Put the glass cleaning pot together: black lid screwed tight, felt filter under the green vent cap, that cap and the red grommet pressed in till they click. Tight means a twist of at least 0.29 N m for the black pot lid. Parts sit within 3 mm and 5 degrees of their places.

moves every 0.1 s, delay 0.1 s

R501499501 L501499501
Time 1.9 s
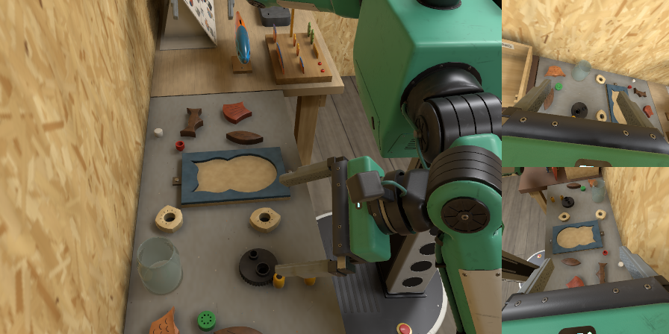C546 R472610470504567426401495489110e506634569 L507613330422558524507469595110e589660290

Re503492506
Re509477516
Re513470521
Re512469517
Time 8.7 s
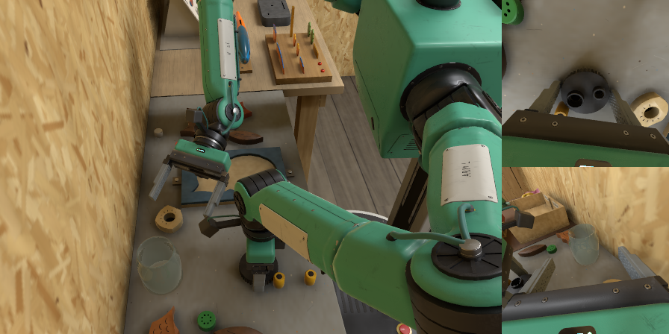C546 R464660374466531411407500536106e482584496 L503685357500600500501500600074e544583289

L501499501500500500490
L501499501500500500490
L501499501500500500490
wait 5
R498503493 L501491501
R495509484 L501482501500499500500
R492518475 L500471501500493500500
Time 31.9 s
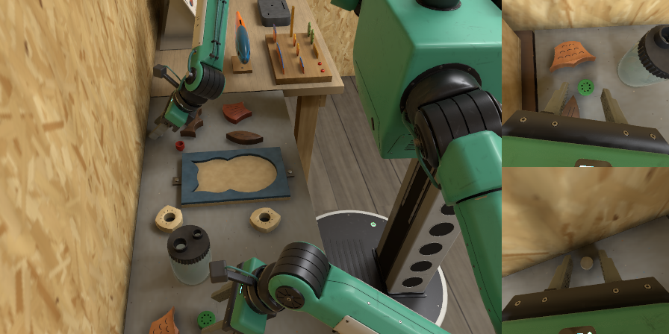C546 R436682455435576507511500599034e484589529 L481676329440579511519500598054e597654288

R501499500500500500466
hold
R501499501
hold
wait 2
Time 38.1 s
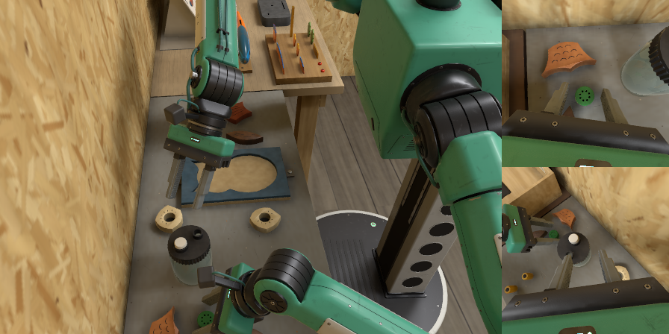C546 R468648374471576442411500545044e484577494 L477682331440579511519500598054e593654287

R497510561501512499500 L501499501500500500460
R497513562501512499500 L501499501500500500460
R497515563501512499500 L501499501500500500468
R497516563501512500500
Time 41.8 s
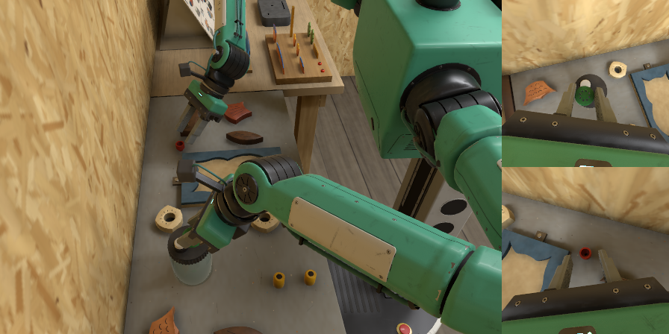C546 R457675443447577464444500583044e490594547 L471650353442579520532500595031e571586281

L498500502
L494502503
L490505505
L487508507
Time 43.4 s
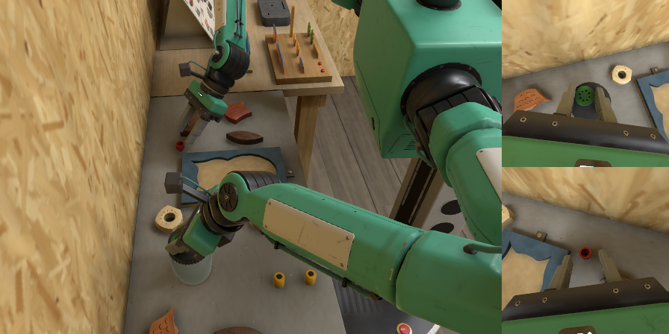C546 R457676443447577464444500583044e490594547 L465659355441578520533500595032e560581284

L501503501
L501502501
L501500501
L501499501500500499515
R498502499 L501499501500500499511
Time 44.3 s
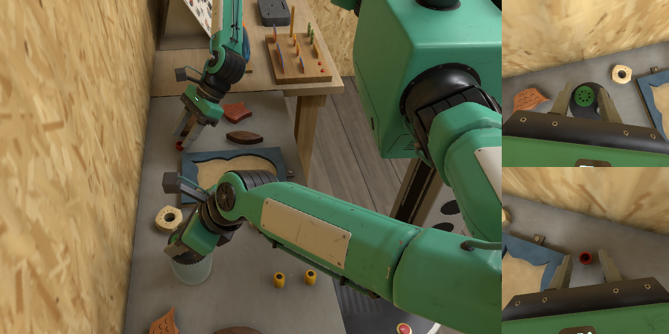C546 R454679441447577464444500583044e488596544 L465659355442579520533500595042e560580285

R497505498 L508488498
R500502500 L515480494500499500500
R501501500500500501460 L520475488500496500500
R501501500500500500460 L522475479500491499500
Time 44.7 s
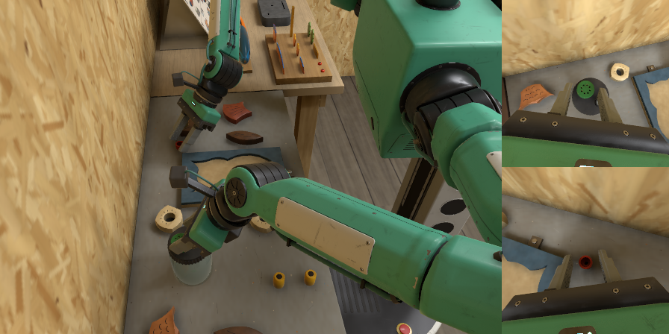C546 R453680441447576464444500583036e488597544 L471651352442579519530500595042e570585281

R500501500500500500464 L523478471500487497500
L521482469500486497500
L519486470500485497500e511587495
L518489469500485497500e504573503
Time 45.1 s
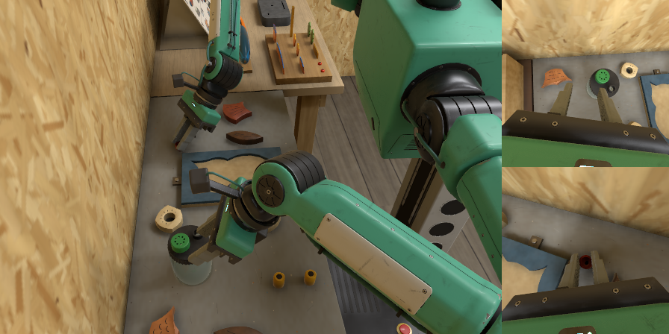C546 R453681440447576464444500583020e488598544 L478643340442581508511499599042e580617277

L521488464499482497500
L525483456499478498500
L527481451499476499500
L527481451499475500500
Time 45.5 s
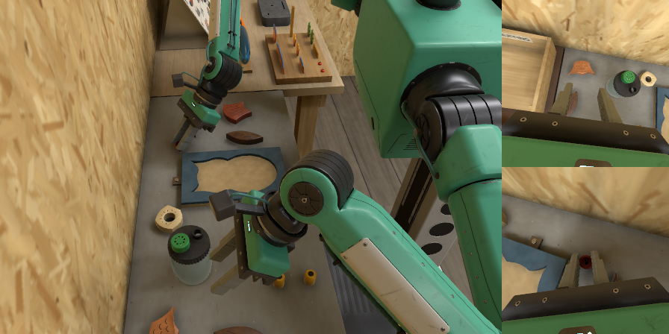C546 R453681440447576464444500583020e488598544 L488637322444582491482499598042e583640281

L523484459499479500500e508510503
L517488471499485500500e512498499
L511492483499491500500e509493498
L505495493499495500500
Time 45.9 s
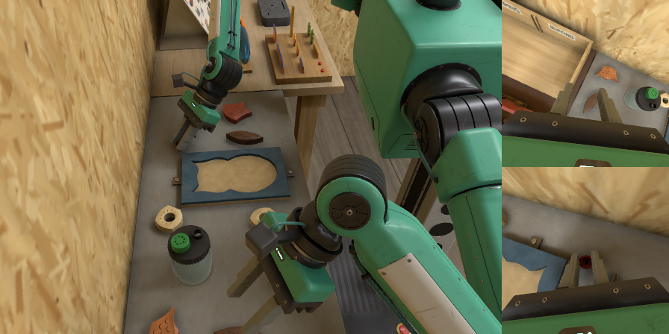C546 R453681440447576464444500583020e488598544 L495632308447582478460499592042e587643282

hold
hold
hold
R503492502
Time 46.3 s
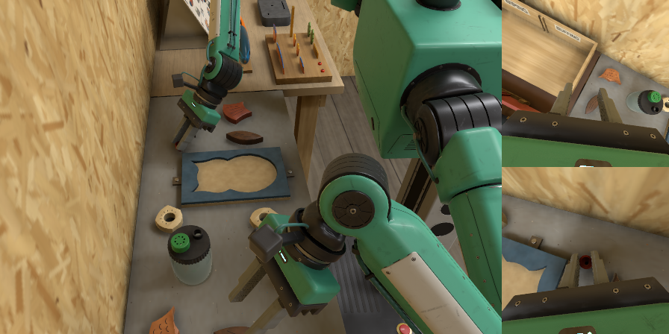C546 R453681440447576464444500583020e488598544 L495631308447582476459500591042e587642282

R505483501
R508473496500498500500 L502499501
R511467487501496500500
R515468470501492499500
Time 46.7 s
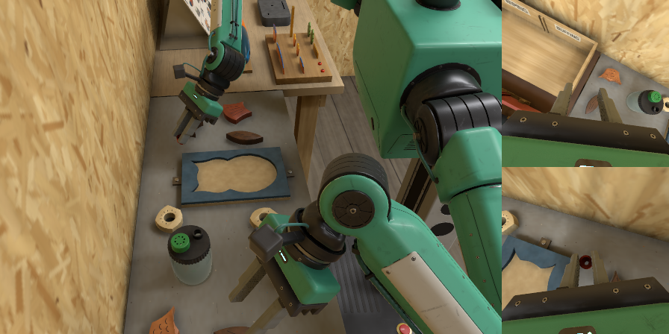C546 R455671438448577463442500581020e489590543 L495631308447582476459500591042e587642282

R518473453501489499500
R519477444501487499500
R520478442500485499500
R521478442500485500500
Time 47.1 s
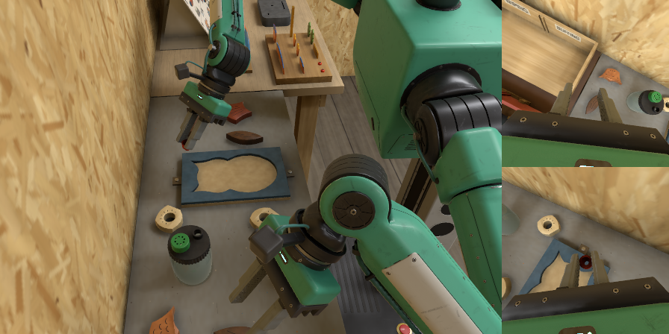C546 R463661415457578455427500569020e485581526 L495632307448582476459500591042e587642282

R522477442499485500500
R522477442499485500500
R521478442499485500500e500489454
R520479442499486501500e502490454
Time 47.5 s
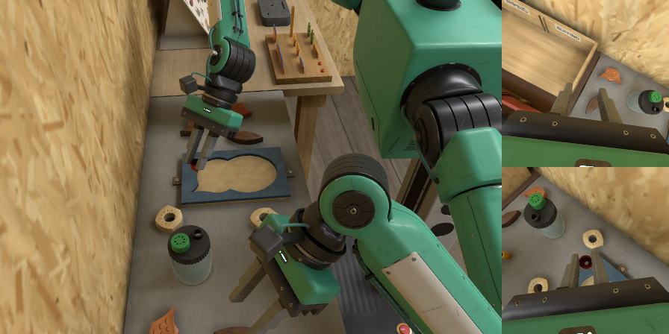C546 R472651390468578446414500551020e485575506 L495631308448582476459500591042e587642282

R519480445499487501500
R513488452499489501500
R506497460498493500500
R501503474498496500500
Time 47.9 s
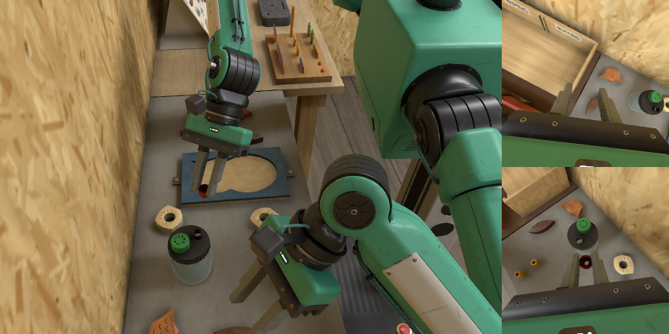C546 R477646368476577441407500537020e485576489 L495632307447582476459500591042e587642282

R498505485
hold
R500500500
hold
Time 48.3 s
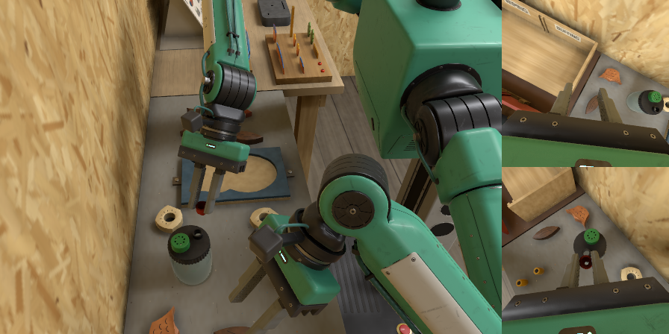C546 R477648364477577440407500535020e485578486 L495631308447582476459500591042e587642282

hold
R500502497
R498504493
R497507488
R497510486
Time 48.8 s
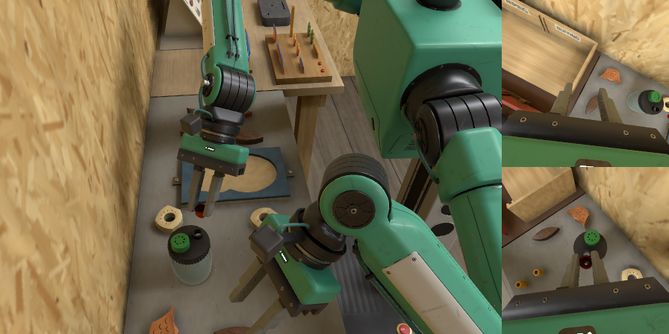C546 R476649362477577440407500536020e484580483 L495632308447582476459500591042e587642282

R498511490e501507486
R499510496
R500508500
R501508501
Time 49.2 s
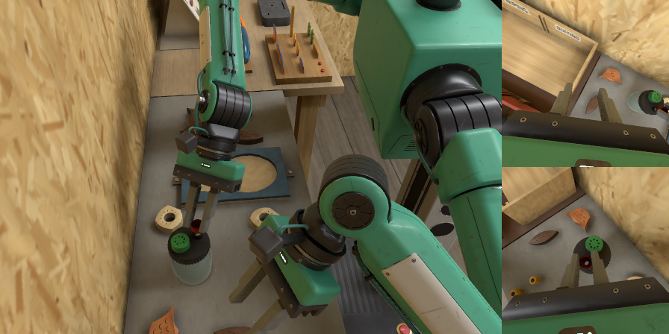C546 R475654358477577440407500536020e485583479 L495632307447582476459500591042e587642282

R501509501
R501509501
R501508501
R502509501
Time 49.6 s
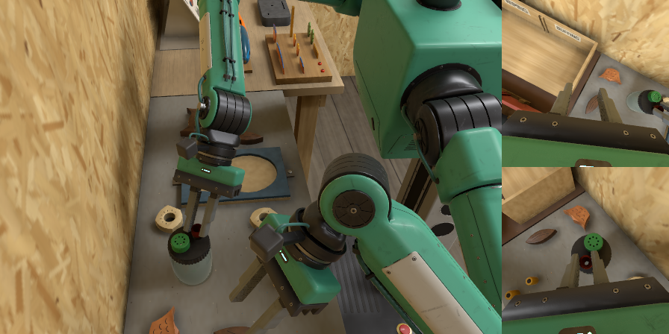C546 R474657358477576439407500536020e484584479 L495631308447582476459500591042e587642282

hold
hold
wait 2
R502507501
R501505501
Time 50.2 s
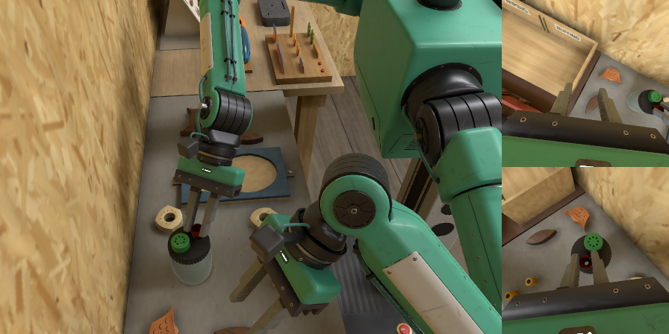C546 R474657358477576439407500536020e484584479 L495632308447582476459500591042e587642282

R501502501
R501501501501500500515
R501500501501500500509
hold
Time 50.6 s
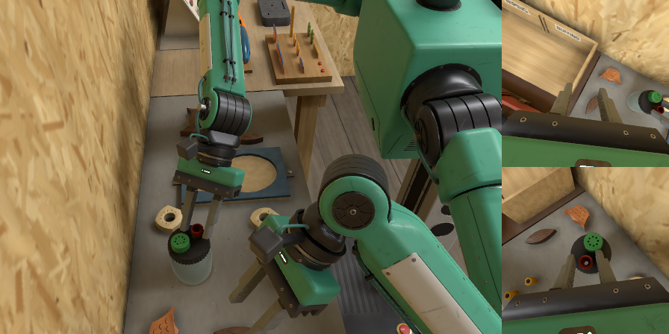C546 R474657358477576440407500536028e484584479 L495632307448582476459500591042e587642282

R502498502
R502498503
R502494505
R504487509
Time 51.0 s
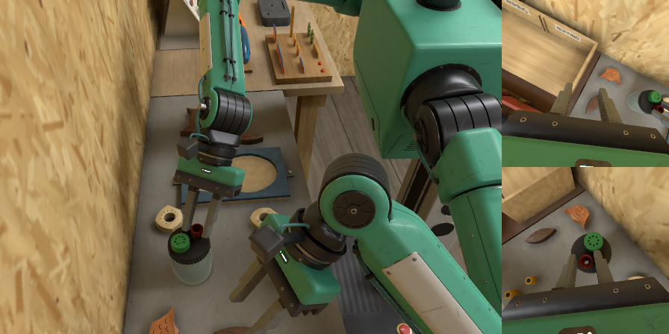C546 R475656358477577440407500536029e484584480 L495631308447582476459500591042e587642282

R507477516499500500500
R509469522
R511463527499501501500e505474526
R512462528e507473527
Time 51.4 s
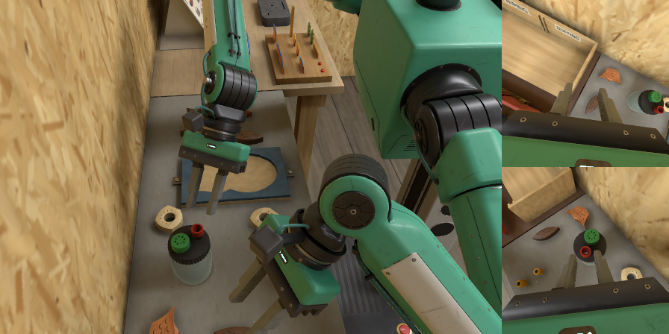C546 R478644367476576439407500536029e485575489 L495631308447582476459500591042e587642282

R511469523500500500500e506480523
R507479516
R504489508
hold
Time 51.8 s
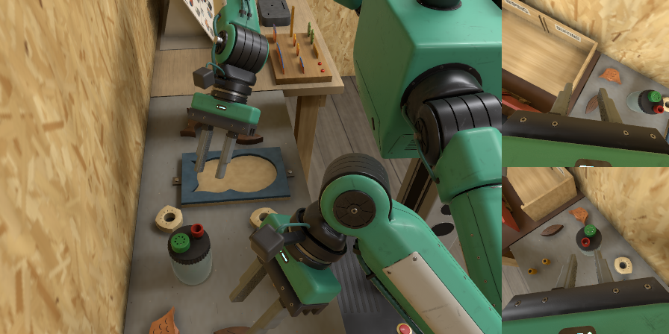C546 R481635374476576439407500536029e487569497 L495631308447582476459500591042e587642282

hold
hold
R501499501
hold
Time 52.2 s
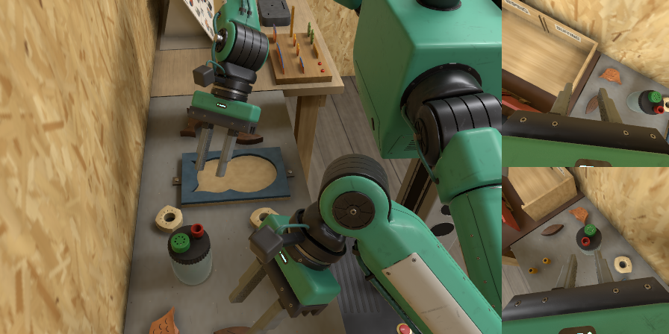C546 R481635374476576439407500536029e487568497 L495632308447582476459500591042e587642282

hold
hold
hold
hold
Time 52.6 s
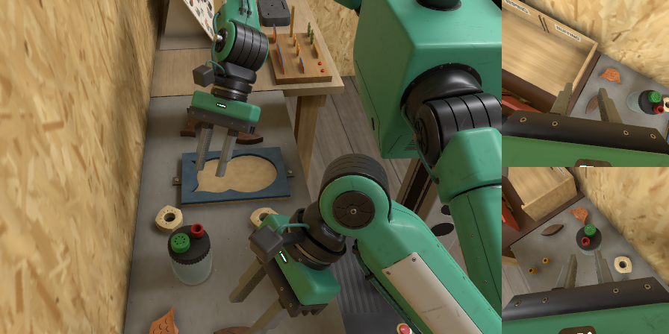C546 R481635374476576439407500536029e487569497 L495632308447582476459500591042e587642282

hold
hold
hold
hold
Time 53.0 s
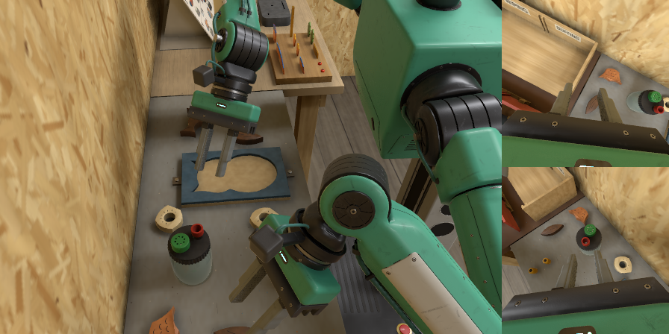C546 R481635374476576439407500536029e487569497 L495632308447582476459500591042e587642282

done
